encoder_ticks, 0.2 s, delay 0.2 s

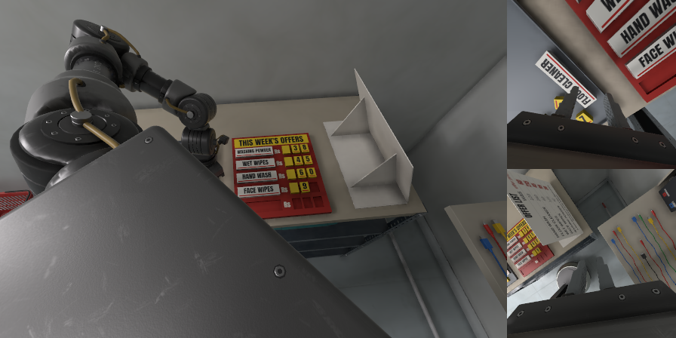R joints -55 147 69 82 -75 26 113, 624 -274 470, 23 19 -96, 47 -88 -6, 20. L joints 66 72 -108 132 -62 -32 -43, 265 404 75, 0 0 -100, -11 -99 0, 47. Torso joints 839. Base. Head 44 58. Camera 100 48 720, 38 37 -85, 70 -72 0
1420,3716,2831,2979,1195,2344,3338,20,2800,2869,822,3555,1339,1682,1563,47,839,0,0,2048,2550,2704

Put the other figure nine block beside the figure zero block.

1420,3717,2830,2976,1195,2345,3337,20,2714,3018,803,3525,1501,1682,1431,47,839,0,0,2048,2548,2704
